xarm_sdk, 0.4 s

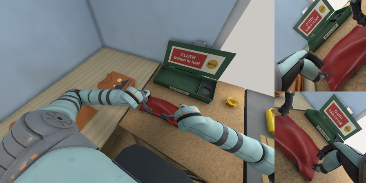R 402 -1 51, -4 0 -100, 100 4 -5, 22, tips 13 22 105, 18 57 105, 4 56 105. L 405 184 52, 4 0 -100, -100 -4 -4, 22, tips 13 -22 104, 18 -56 106, 3 -57 105. Base. Camera 144 43 548, 48 36 -80, 51 -86 -8
right.set_servo_cartesian([401.8, -0.9, 50.9, -177.4, 0.0, 92.0])
right.set_gripper_position(232)
right.move_thumb(12.5, 21.9, 104.5)
right.move_index(18.0, 56.8, 105.4)
right.move_middle(3.8, 56.2, 105.1)
left.set_servo_cartesian([405.3, 183.8, 52.1, -177.6, -0.1, -88.0])
left.set_gripper_position(232)
left.move_thumb(12.7, -21.8, 104.2)
left.move_index(17.6, -56.3, 105.8)
left.move_middle(3.2, -56.6, 105.2)
base.move(0.0, 0.0, 0.0)

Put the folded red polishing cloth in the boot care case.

right.set_servo_cartesian([361.2, -3.6, 25.6, -173.3, 0.1, 94.4])
right.set_gripper_position(234)
right.move_thumb(12.8, 21.4, 104.5)
right.move_index(18.4, 56.4, 105.3)
right.move_middle(3.8, 56.3, 105.0)
left.set_servo_cartesian([364.3, 182.8, 26.1, -176.4, -0.2, -85.6])
left.move_thumb(12.6, -22.0, 104.2)
left.move_index(17.6, -56.2, 105.8)
